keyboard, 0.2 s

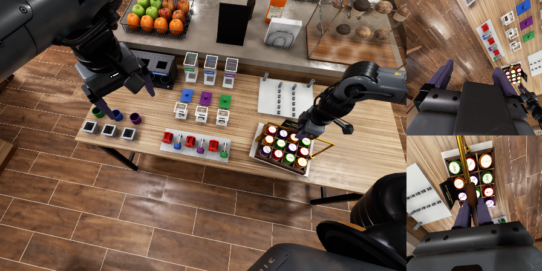R 371 645 294, 0 100 1, -37 1 -93, 19. L -170 362 248, 0 100 0, 80 0 60, 94. Base. Camera 1606, 0 91 40, 100 0 0

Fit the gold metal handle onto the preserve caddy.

R> d1 f2 w1 x19
